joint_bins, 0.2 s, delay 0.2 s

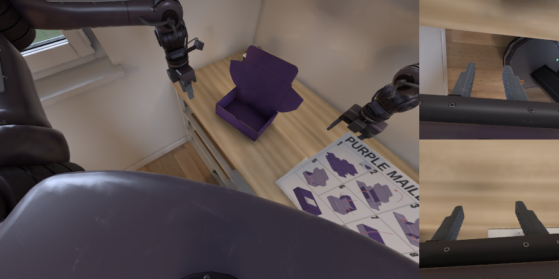R joints 107 51 -128 75 -68 16 -29, 542 -408 105, 0 0 -100, -61 -79 0, 76. L joints 115 43 -118 95 -72 21 -79, 522 214 192, 0 -10 -99, -64 -76 8, 40. Torso joints 738. Base. Camera 120 16 630, 45 12 -88, 26 -97 0

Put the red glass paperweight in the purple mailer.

135 158 123 138 125 118 107 177 128 128 128 128 128 128 128 93 128 128 128 128
